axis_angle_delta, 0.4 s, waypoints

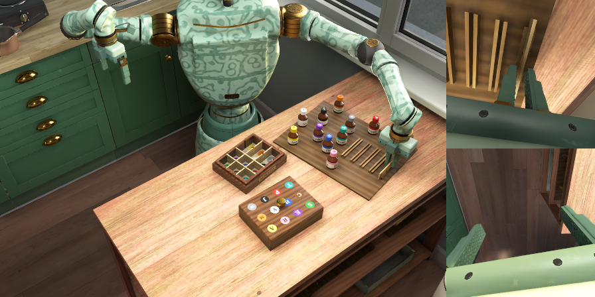R 362 -392 329, -1 1 -100, 74 67 0, 110. L 600 502 48, -1 0 -100, 75 66 -1, 13. Base. Camera 1656 -99 1237, -71 2 -71, 7 100 -4

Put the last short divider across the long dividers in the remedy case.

right position: 0.0 0.0 0.0
left position: 0.0 0.0 -0.4; rotation: 0.06 -0.88 0.47 0.1
base: 0.0 0.0 0.0
